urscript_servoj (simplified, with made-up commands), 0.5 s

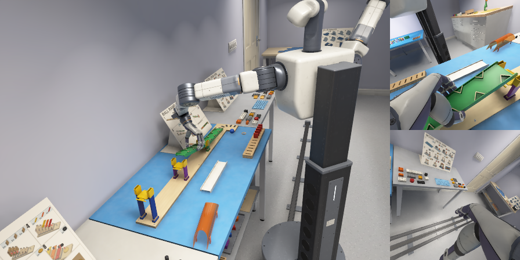R joints -7 146 -40 123 60 9 71, 409 -473 334, 0 0 -100, 100 0 0, 96, tips 15 -12 123, 21 106 124, 4 106 125, -13 107 122, -28 104 102. L joints 72 61 -107 70 -70 97 56, 369 482 102, -28 28 -92, 72 69 -1, 48, tips 15 -15 124, 21 -78 125, 4 -77 125, -13 -77 122, -27 -74 109. Torso joints 790. Base. Camera -959 860 842, 87 -26 -42, -33 -94 -9
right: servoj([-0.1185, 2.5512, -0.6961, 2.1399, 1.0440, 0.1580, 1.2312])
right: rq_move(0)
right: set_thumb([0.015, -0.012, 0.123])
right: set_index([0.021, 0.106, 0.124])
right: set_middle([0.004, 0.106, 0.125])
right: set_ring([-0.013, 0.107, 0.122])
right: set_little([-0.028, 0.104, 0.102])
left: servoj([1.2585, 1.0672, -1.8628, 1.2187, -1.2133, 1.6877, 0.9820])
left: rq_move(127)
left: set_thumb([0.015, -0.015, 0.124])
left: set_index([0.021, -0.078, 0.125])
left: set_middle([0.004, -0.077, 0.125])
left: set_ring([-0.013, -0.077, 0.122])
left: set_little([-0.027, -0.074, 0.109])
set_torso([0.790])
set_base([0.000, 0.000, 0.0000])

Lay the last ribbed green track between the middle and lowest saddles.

right: servoj([-0.1195, 2.5510, -0.6955, 2.1392, 1.0441, 0.1581, 1.2315])
left: servoj([1.2198, 1.0356, -1.8592, 1.1686, -1.2077, 1.6536, 0.9487])
left: rq_move(167)
left: set_thumb([0.016, -0.046, 0.116])
left: set_index([0.021, -0.060, 0.122])
left: set_middle([0.004, -0.067, 0.123])
left: set_ring([-0.012, -0.072, 0.120])
set_base([0.000, 0.000, 0.0002])
